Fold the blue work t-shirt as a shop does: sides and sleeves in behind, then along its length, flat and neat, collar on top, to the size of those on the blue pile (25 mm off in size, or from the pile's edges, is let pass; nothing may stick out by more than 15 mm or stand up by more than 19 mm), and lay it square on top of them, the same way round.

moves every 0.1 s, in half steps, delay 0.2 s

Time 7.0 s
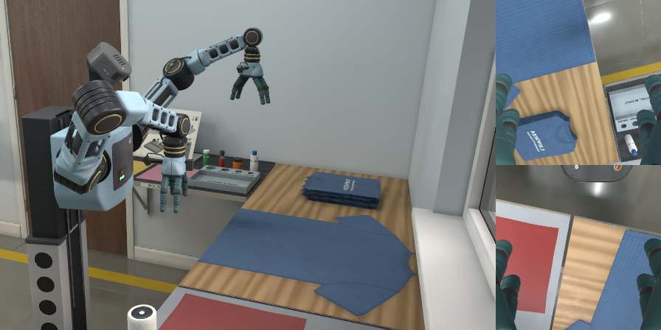C518 R451632567500600500505500600112t519434631i519566631m481566631r481434631e420554500 L502575686500600500415500552112t519566631i519434631m481434631r481566631e434556688

R470534499 L505504506500536500500
R473528500 L504502507502530499500e505500493
R480520501 L502502504502522499500
R486512498 L501500502502514499500
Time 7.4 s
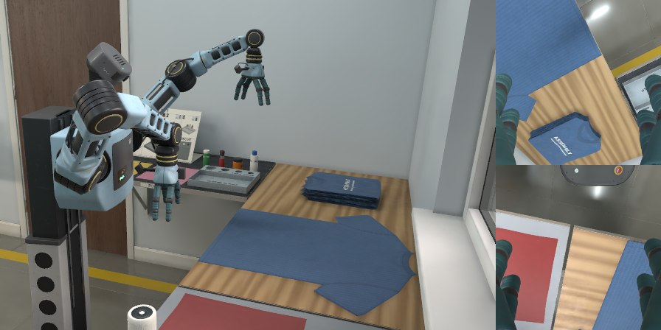C518 R445639567500600500505500600112t519434631i519566631m481566631r481434631e421554501 L504576688500600500431500573112t519566631i519434631m481434631r481566631e436558688

hold
R495502498
hold
hold
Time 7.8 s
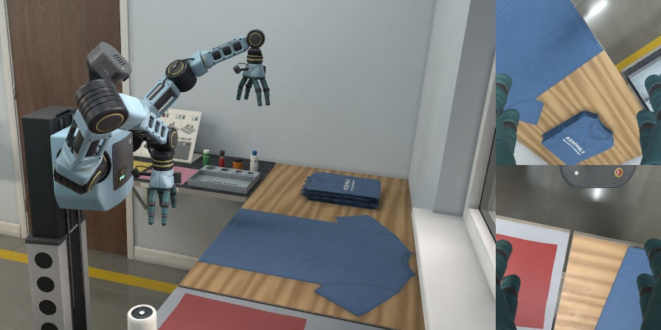C518 R443642567500600500505500600112t519434631i519566631m481566631r481434631e421554501 L504576689500600500439500580112t519566631i519434631m481434631r481566631e437557687

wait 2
L494498496
R496498497
hold
L495498498
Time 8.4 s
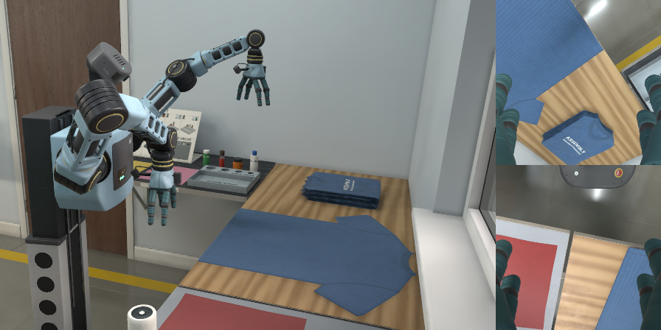C518 R442642567500600500505500600112t519434631i519566631m481566631r481434631e421554501 L504576689500600501439500579112t519566631i519434631m481434631r481566631e437557687

R497500499
hold
hold
B501503496
B505510486
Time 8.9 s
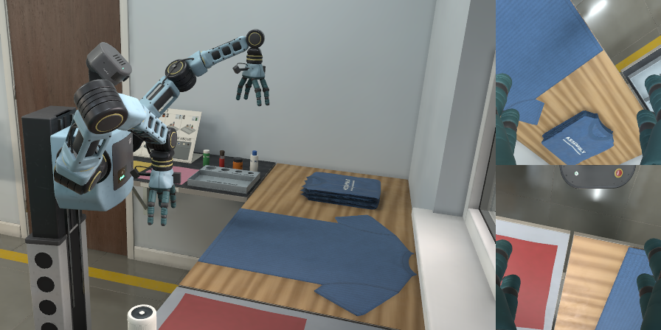C518 R442642567500600500505500600112t519434631i519566631m481566631r481434631e421554501 L504576689500600501439500579112t519566631i519434631m481434631r481566631e436557688

B510521471
B516531456
L505506509498500501500 B521540444
B525546435
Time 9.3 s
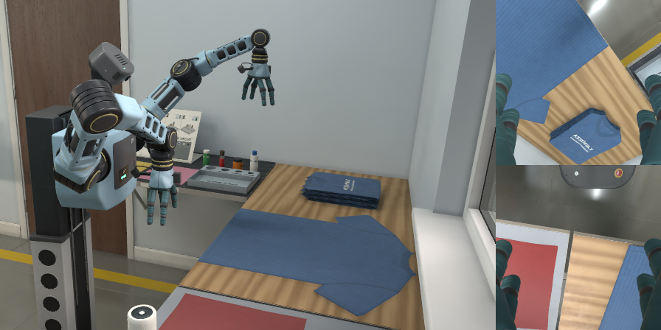C518 R443642568500600501511499599112t519434631i519566631m481566631r481434631e419554503 L511575686501600501444500583112t519566631i519434631m481434631r481566631e442557689

B527549429
B527550427
B526549429
L494496496 B524546434
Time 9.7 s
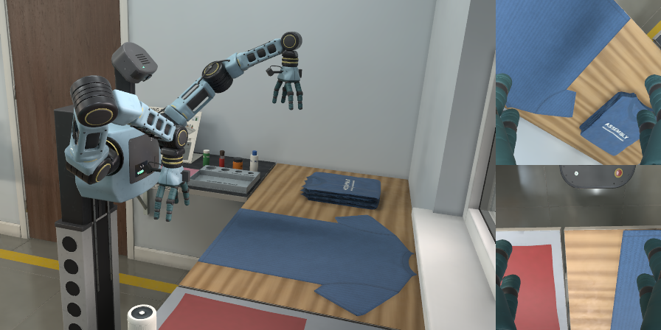C518 R448642575500600500527500596112t519434631i519566631m481566631r481434631e413554515 L536576680500600500459500591112t519566631i519434631m481434631r481566631e470558693

B521540443
B517531455
B511521469
B505511485
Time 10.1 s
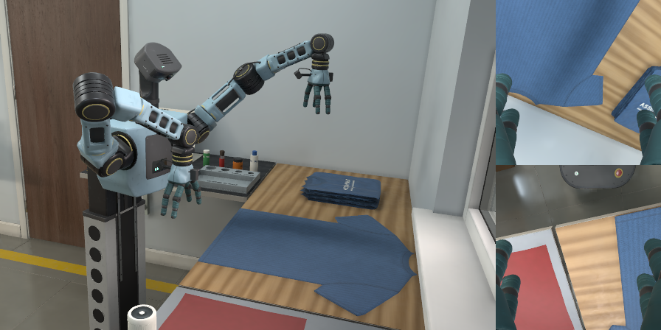C518 R455642581500600500547500588112t519434631i519566631m481566631r481434631e408554528 L563577665500600500479500598112t519566631i519434631m481434631r481566631e498557693

hold
hold
hold
hold
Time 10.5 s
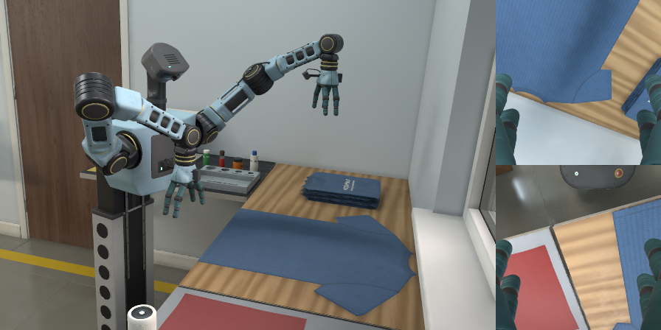C518 R456642581500600500550500586112t519434631i519566631m481566631r481434631e406554532 L567576661500600500483500599112t519566631i519434631m481434631r481566631e507557691

hold
hold
hold
hold
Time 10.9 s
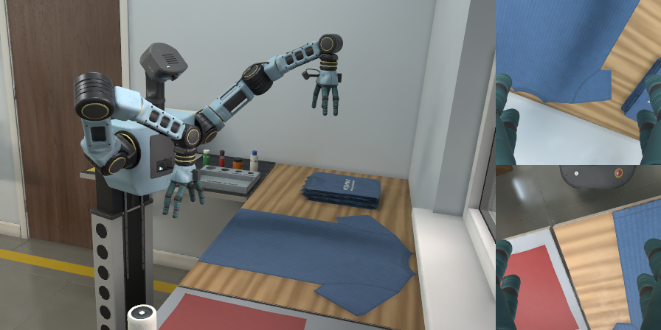C518 R456642581500600500550500586112t519434631i519566631m481566631r481434631e407554532 L568576661500600500483500599112t519566631i519434631m481434631r481566631e507557691

B500500499
B500503493
B500507483
B499511471
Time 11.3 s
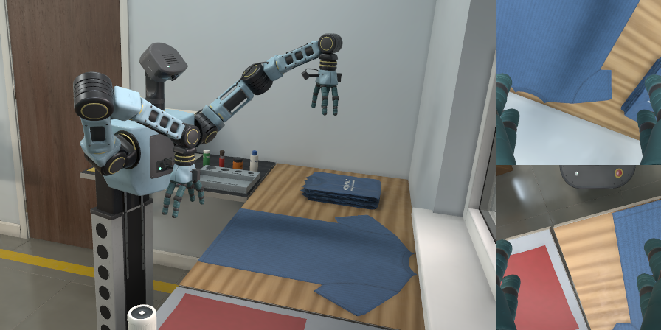C518 R456642581500600500551500586112t519434631i519566631m481566631r481434631e407554533 L567576661500600500483500599112t519566631i519434631m481434631r481566631e507557691

B499515460
B499519451
B500522443
B500524435
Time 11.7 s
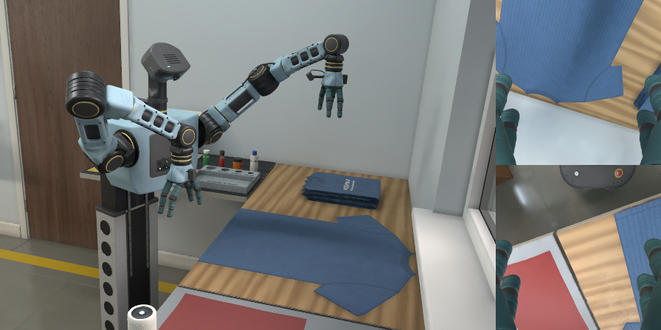C518 R453642582500600500558500581112t519434631i519566631m481566631r481434631e401554537 L571576650500600500492500600112t519566631i519434631m481434631r481566631e513557687

B500527429
B500529424
B500530421
B500531419
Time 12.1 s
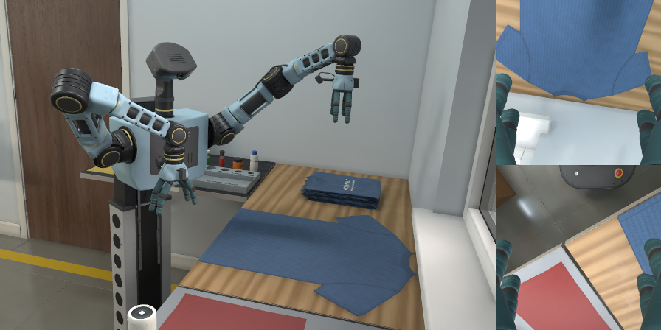C518 R447642584500600500573500568112t519434631i519566631m481566631r481434631e387554550 L576576628500600500512500599112t519566631i519434631m481434631r481566631e525557677

B500531419
B500530421
B500528425
B500527429
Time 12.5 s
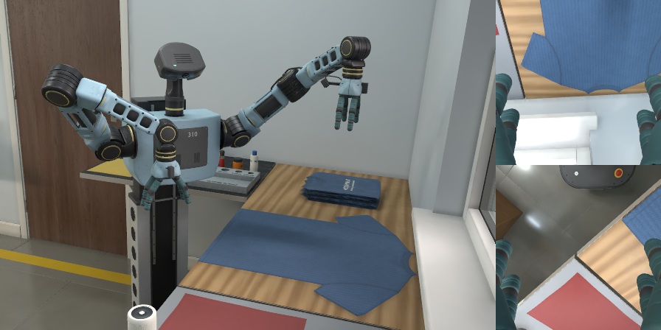C518 R440642589500600500587500549112t519434631i519566631m481566631r481434631e374554569 L576576601500600500535500594112t519566631i519434631m481434631r481566631e538557660

B500525435
B500522443
B499518452
B499514461
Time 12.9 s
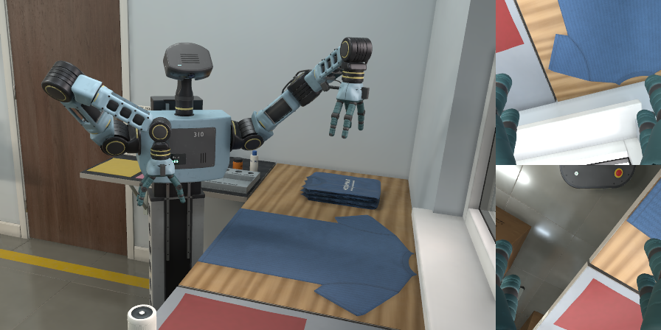C518 R436642594500600500595500530112t519434631i519566631m481566631r481434631e367554589 L571576578500600500554500584112t519566631i519434631m481434631r481566631e546557643

B499511471
B500507483
B500503493
hold
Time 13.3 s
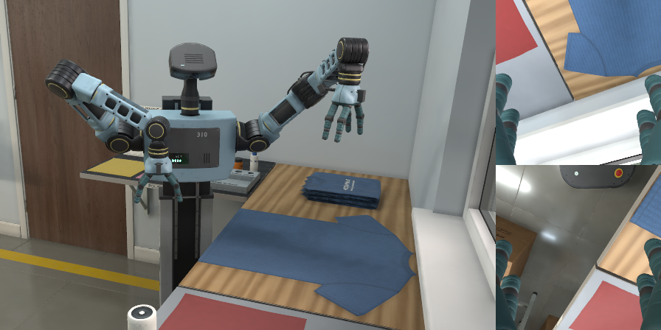C518 R433642597500600500598500520112t519434631i519566631m481566631r481434631e364554601 L567576566500600500562500578112t519566631i519434631m481434631r481566631e549557632

hold
hold
hold
hold
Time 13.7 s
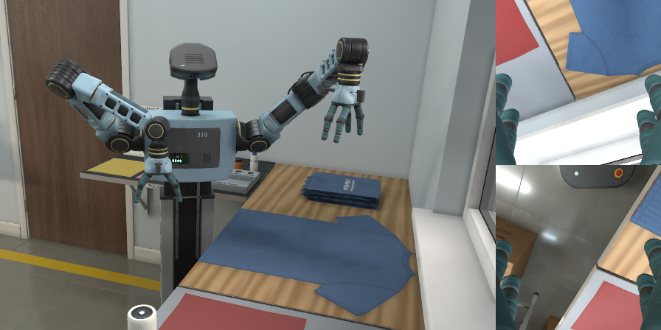C518 R433642597500600500598500519112t519434631i519566631m481566631r481434631e364554602 L567576566500600500563500578112t519566631i519434631m481434631r481566631e550557631

R504502503500498500500 L501506502t500499500i500501500m500501500r500499500
R509504504500496500500t500501500i500499500m500499500r500501500 L500514500500498500500
R519510506500492500500t500505501i500493502m500493502r500507502 L503530496500496500500t500495501i500507502m500507502r500493502e521518503
R529514508500486500500t500504500i500496500m500496500r500504500 L506544495500496500500t500496500i500504500m500504500r500496500e530526505
R541520511500482500500t500505501i500492502m500492502r500508502 L511564490500494500500t500493502i500511503m500511503r500489503
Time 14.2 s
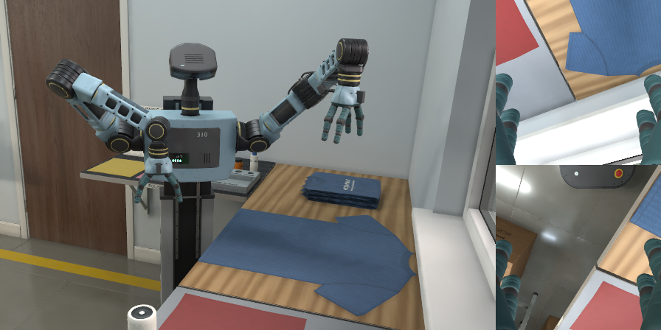C518 R434642597500600500598500520112t519434631i519566631m481566631r481434631e365554601 L567577566500600500563500578112t519565631i519435631m481435631r481565631e550558632

R551526512500476500500t500512503i500481504m500481504r500519504 L514578488500492500500t500497499i500502499m500502499r500498499
R555530515499474498500t500502499i500499499m500499499r500501499 L515588486500490500500t500498500i500502500m500502500r500498500
R555532515499472498500t500505501i500492501m500492501r500508501 L515592486498490501500t500491501i500513502m500513502r500487502
R553532516501472497500t500497498i500506497m500506497r500494497 L513594487498490501500t500497500i500502499m500502499r500498499
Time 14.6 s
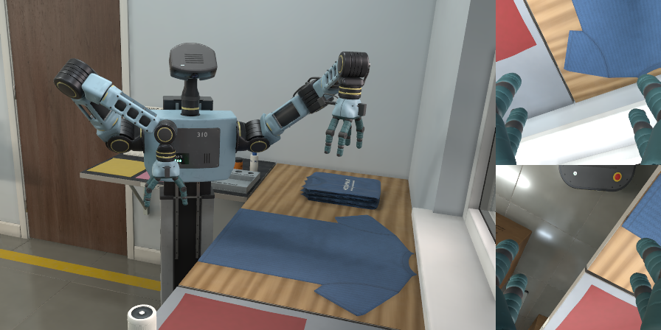C518 R440645598499600500596501529099t519441633i519556633m481556633r481443633e374553598 L568587564500600500560500580100t519559632i519442633m481442633r481558633e555562633

R552534514501472497500t500501499i500502498m500502498r500498498 L513594487498490501500t500498499
R550534515501472497500i500502498m500502498r500498498 L512594485500490500500t500500499i500497498m500497498r500503498e529548496
R547534514499472498500t500502499 L514594484500490500500t500498499i500501499m500501499r500499499e526550494
R545536513499472498500t500504499i500498499m500498499r500502499 L514596484500490500500t500496499i500503499m500503499r500497499
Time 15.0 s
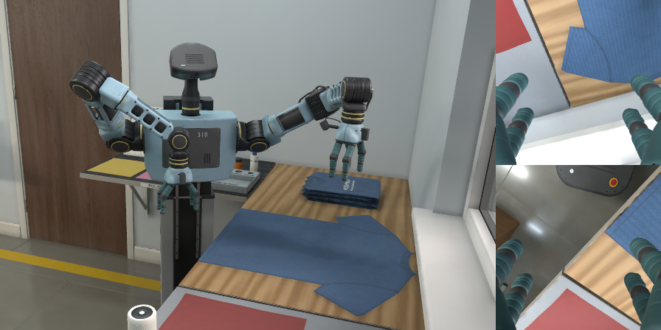C518 R450651600500600500590500544094t519444632i519555633m481555633r481445633e387554593 L571603561500600500555500583092t519554632i519446632m481446632r481554632e561568634

R542536512500472500500i500497499m500497499r500503499 L515594486499490498500t500496500i500503500r500497500
R539536511500472500500t500505500i500496500m500496500r500504500 L515594486499490498500t500495500i500504500m500504500r500496500
R539536510499472498500t500506500i500495500m500495500r500505500 L512594485497490499500t500494500i500504500m500505500r500496500e517550489
R537538511499474498500t500506500i500495500m500495500r500505500 L514594484498490501500i500504500m500505500r500496500
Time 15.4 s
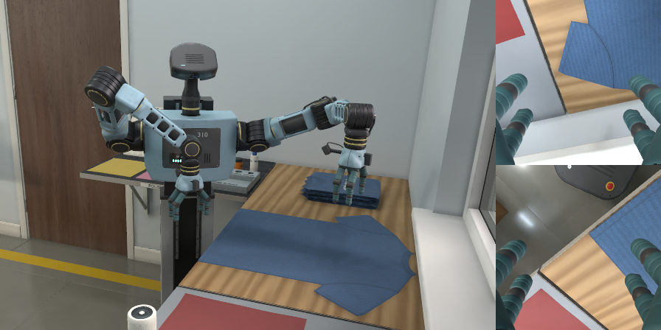C518 R458657602499600500581500558089t519448631i519553631m481553631r481447631e398557589 L574619558500600501550500587087t519551631i519448631m481448631r481552631e565576633

R534540510501474497500t500506500i500490500m500490500r500510500 L514594484498490501500t500495500i500504500m500505500r500496500
R531540509501472497500t500506500i500495500m500495500r500505500 L515594486500490500500t500495500i500504500m500505500r500496500
R529540508499472498500t500506500i500495500m500495500r500505500 L515594486500490500500t500495500i500510500m500505500r500490500
R527540509500472500500t500505500i500495500m500495500r500505500 L514594484499490498500t500495500i500504500m500505500r500496500
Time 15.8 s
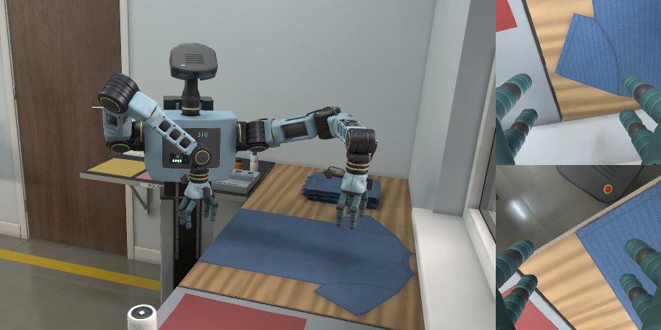C518 R465664604499600500571500571076t519454631i519547631m481547631r481453631e407561587 L577636555500600500545500589077t519545631i519452631m481453631r481548631e567584631

R525540510500472500500t500505500 L515594486497490499500t500495500i500509500m500505500r500491500
R524542508500472500500t500505500i500495500m500495500r500505500 L515594486497490499500t500495500i500504500m500505500r500496500
R520542508499472498500t500505500i500495500m500495500r500505500 L515594486500490500500t500495500i500504500m500505500r500496500
R519544506499472498500t500505500i500495500m500495500r500505500 L512594485500490500500t500495500i500505500m500505500r500495500
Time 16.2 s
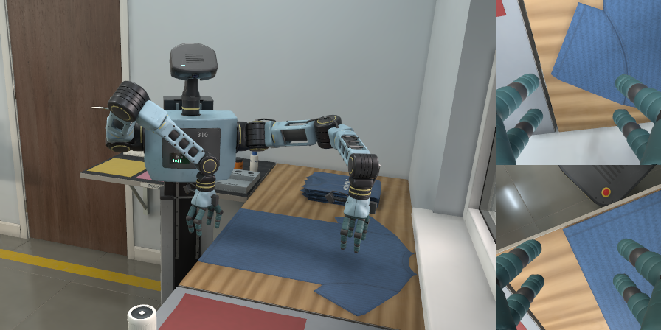C518 R470671605499600500558500581064t519461631i519541631m481541631r481459631e415566586 L580652552500600500539500592064t519539631i519458631m481458631r481542631e567590627

R516544505499472498500t500505500i500495500m500495500r500505500 L512594485500488500500t500495500m500505500
R513544504500474500500t500504500i500495500m500495500r500505500 L512592485497490499500t500496500i500505500m500505500r500495500
R512542505499474498500t500505500i500495500m500495500r500505500 L513590487499490498500t500495500i500505500m500505500r500495500
R509536504499478498500i500495500m500495500r500505500 L512580487499492498500i500505500m500505500r500495500
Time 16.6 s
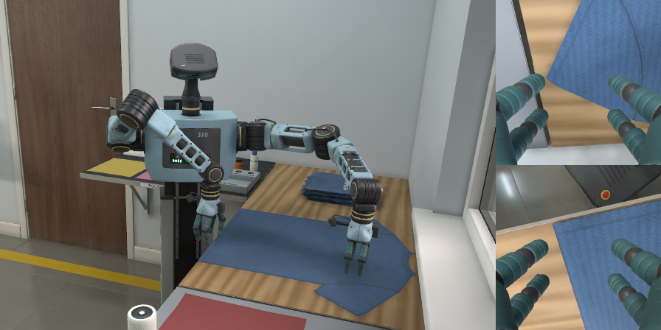C518 R474678605499600500544500590053t519467631i519536631m481536631r481464631e421572585 L583668549499600501534500594053t519533631i519464631m481463631r481536631e565598622

R504532504499480498500i500495500m500495500r500505500e512536487 L508566489499492498500i500505500m500505500r500495500
R502522504500486500500t500504500i500493499m500493499r500507499e504534485 L505546493m500503500
R499516503500490500500t500509498i500486497m500486497r500514497e495532482 L503530496t500494499i500509498m500509498r500491498
Rt500503499i500496499m500496499r500504499 Lt500499500i500501500m500501500r500499500
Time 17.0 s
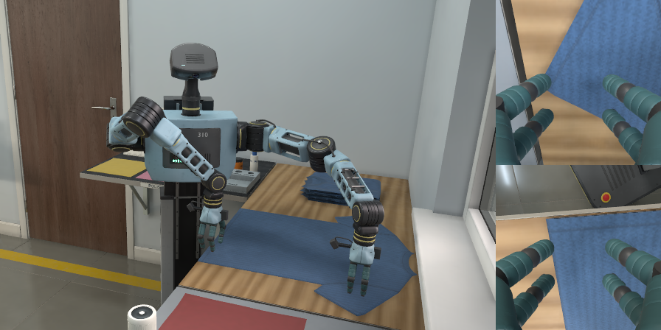C518 R476685606500600500531500595043t519472631i519531631m481531631r481469631e425577584 L585683546499600501529500596043t519528631i519469631m481469631r481531631e561606616

Rt500497501i500502501m500502501r500498501 L498504501i500501500m500501500r500499500
hold
Rm500504501 Li500499500r500501500
Rt500499500i500502500r500498500 Lt500501500
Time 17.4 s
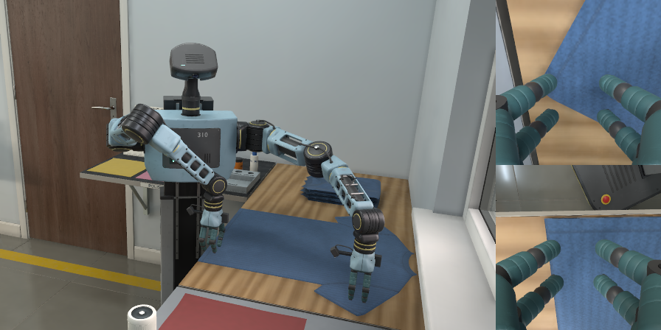C518 R476687606500600500527500596031t519476630i519524630m481524630r481477630e425580582 L586687545500600500527500596037t519526631i519473631m481473631r481527631e559609614

hold
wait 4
R499502503 L497500504
R499506503e498518492 L497504504
R496514502e495526487 L496510504
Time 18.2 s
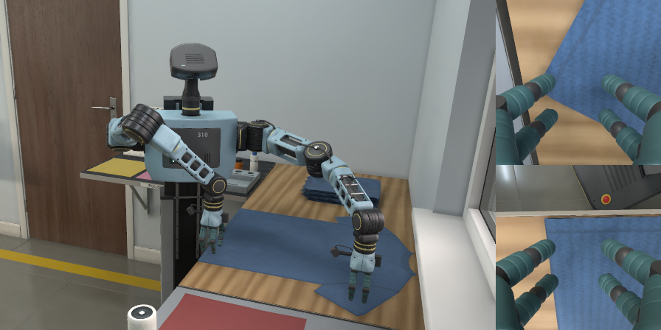C518 R476687606500600500527500596039t519472631i519528631m481527631r481472631e425580582 L586687545500600500528500596039t519528631i519472631m481472631r481528631e559609614

R496520502e495532485 L496516504
R496524502e498532487 L494520505
R496524502e499532489 L496524504
R496524502e496532488 L496524504
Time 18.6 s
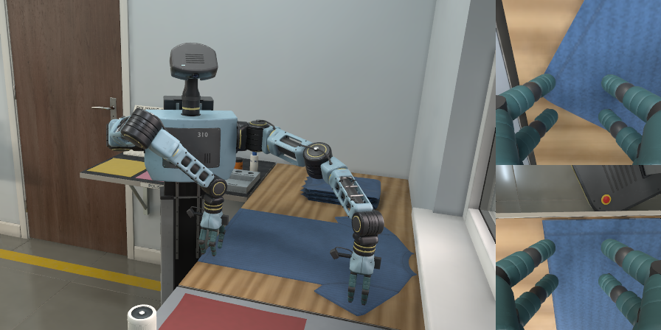C518 R476689606500600500527500596039t519472631i519528631m481527631r481472631e424584581 L586689546500600500527500596039t519528631i519472631m481472631r481528631e559610614

R496524502e496534488 L496522506
R496520502e495530489 L494518505
R496514502e493526490 L494512505
R496508502 L496506504
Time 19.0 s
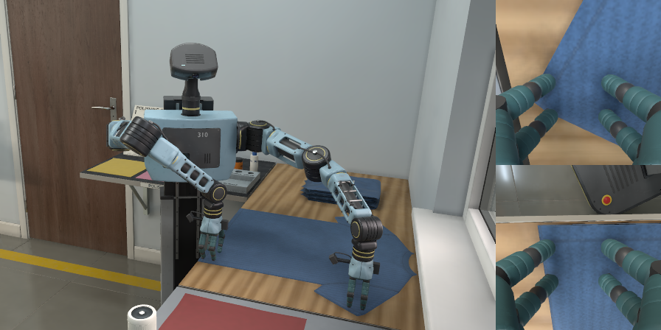C518 R476694606500600500527500596039t519472631i519528631m481527631r481472631e424589579 L586694546500600500527500596039t519528631i519472631m481472631r481528631e558613613

hold
hold
hold
R498502501 L496498502
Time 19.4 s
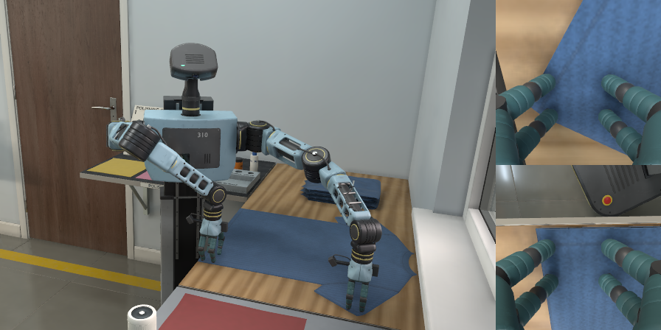C518 R476695606500600500527500596039t519472631i519528631m481527631r481472631e423592578 L585695546500600500528500596039t519528631i519472631m481472631r481528631e558614613

L496500502
R498504501 L496502502
R498504501 L497502504
R498506501 L497502504
R498506501 L497504504
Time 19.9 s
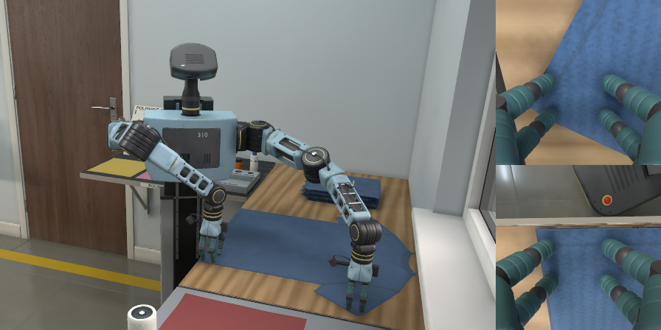C518 R476695606500600500527500596039t519472631i519528631m481527631r481472631e423592578 L585695546500600500527500596039t519528631i519472631m481472631r481528631e557614613

R498506501m500501500
hold
hold
R499506503t500503500i500497500m500497500r500504500e498512496 Lt500498500i500504500m500504500r500496500
Rt500507498i500489498m500489498r500511498e495518494 L498504505t500493499i500511498m500511498r500489498
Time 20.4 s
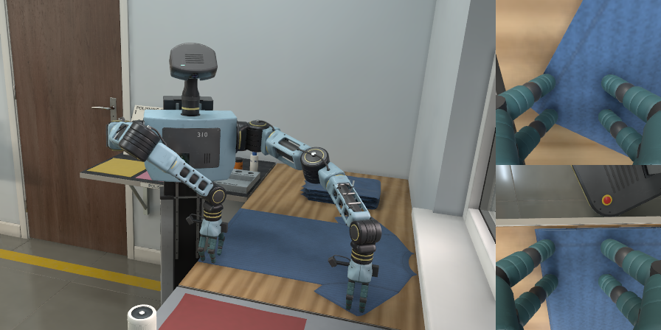C518 R476696606500600500527500596039t519472631i519527631m481527631r481472631e423593578 L585696546500600500527500596039t519528631i519472631m481472631r481528631e557614613

R498506505t500514496i500480494m500480494r500521494 L499504507t500486496i500522493m500521493r500478493
R498506505t500521493i500470488m500470488r500530488 Lt500479492i500531487m500530487r500469487
R500504504m500475490 L499502507t500482494i500524490m500524490r500475490
R500500504t500509498i500487496m500488496r500512496 L499498507t500492498i500510497m500510497r500490497
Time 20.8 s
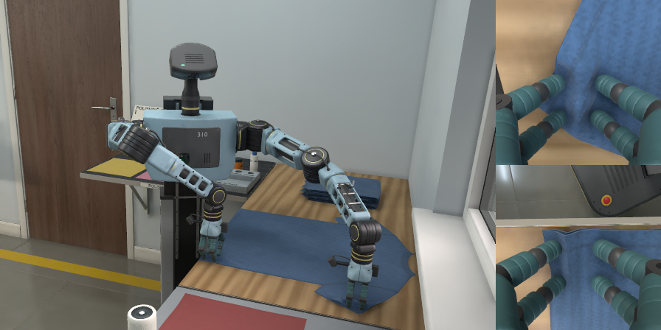C518 R476696607500600500527500596018t519482629i519516628m481516628r481484628e423594577 L586696547500600500527500596017t519519629i519485628m481485628r481515628e557614613

R499498507t500503501i500498501m500495500r500505499 L497496508t500498502i500500502m500503501r500496500
R499498507t500501502i500500502m500497501r500503501 L497496508t500500502i500499503m500502502r500498501
R499500507t500499501i500503502m500501501r500500501 L497498508t500502502i500496503m500499502r500501502
R499500507t500496502i500507504m500506503r500496503 L499498507t500505502i500492504m500494503r500505503
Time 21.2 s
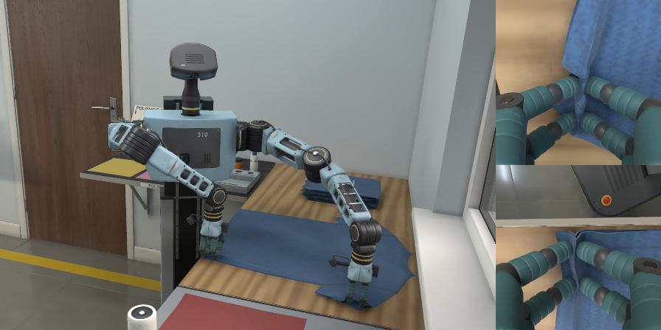C518 R476696607500600500527500596001t519489628i519506626m481508627r481491627e423595577 L586696547500600500528500596001t519511628i519494626m481492627r481508627e558614614

Rt500494502i500510504m500509503r500492503 L500498509t500506503i500490504m500491503r500509503
R499500507t500496502i500506503m500506503r500495502 Lt500505503r500508503
R499502507t500497502i500507503m500506503r500494502 L499500507i500493503m500494503r500507503
Ri500505502 L498502505i500497501m500497501r500503501
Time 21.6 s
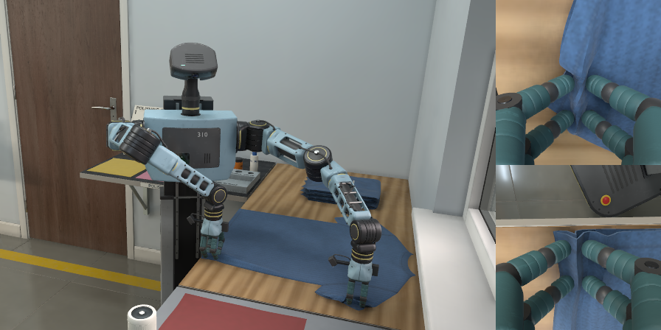C518 R476696608500600500527500596008t519486629i519511629m481511629r481488629e424595578 L586696548500600500527500596009t519514629i519489629m481488629r481511629e559613615

R501504506t500504499i500495499m500495499r500507498 L499502507t500497499i500506498m500507498r500494498
R501504506t500510496i500485494m500485494r500517494e496512496 L499504507t500491497i500514495m500514495r500486495
R499504507t500517492i500476487m500476487r500526487e496516496 L500504509t500487494i500521490m500522490r500479490
R498502505t500517491i500474485m500475485r500526485 L499502507t500484493i500523488m500523488r500477488
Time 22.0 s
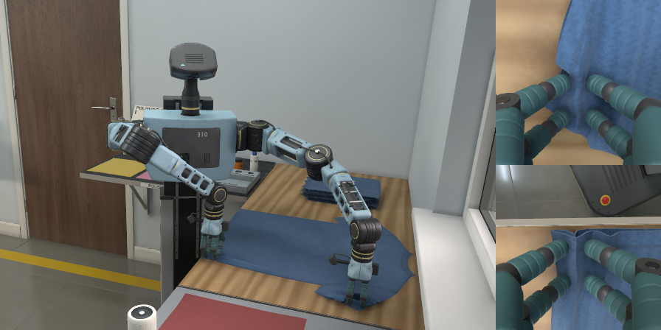C518 R476696609500600500527500596012t519484631i519513630m481513630r481485630e424595578 L586696549500600500527500596013t519515631i519486630m481485631r481515630e560613616

R498500505t500516493i500477487m500477487r500524486 Lt500486493i500521488m500521488r500479488
R499500507t500517492i500475485m500475485r500526484 L498500505t500484492i500523486m500524486r500476486
Rt500518491i500474484m500474484r500527483 L499500507t500482491i500526484m500527483r500473483
R499500507i500473483m500473483r500528482 L498500510i500526483
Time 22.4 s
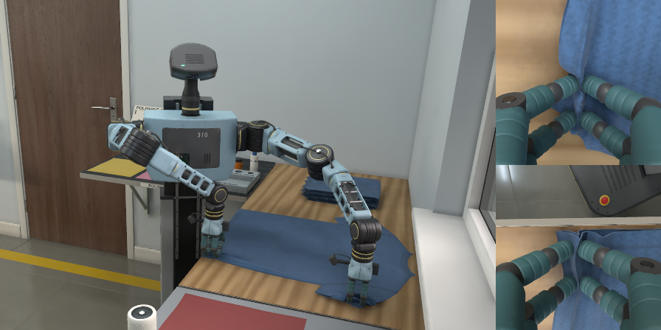C518 R476696609500600500527500596001t519489629i519507628m481508628r481492628e424596577 L586696550500600500528500596000t519509629i519493628m481492628r481508628e561613617

R499500507t500519490 Lt500482490
L499500507i500527483m500528482
R500500504
L498500505r500472482
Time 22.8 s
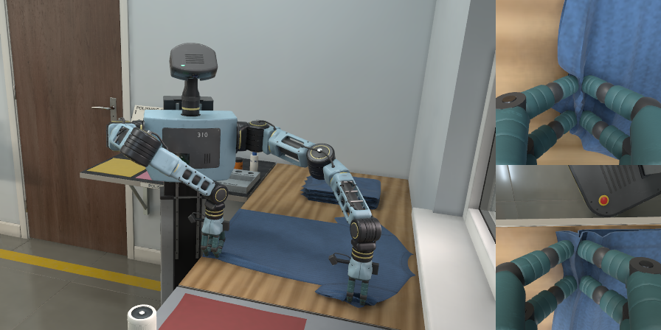C518 R477696610500600500527500596001t519489629i519506628m481507628r481492629e424597578 L586696550500600500528500596000t519509629i519493628m481492628r481508628e562612618

hold
hold
hold
R499498503 L500488509
R498494505502500499500 L501478515498500501500
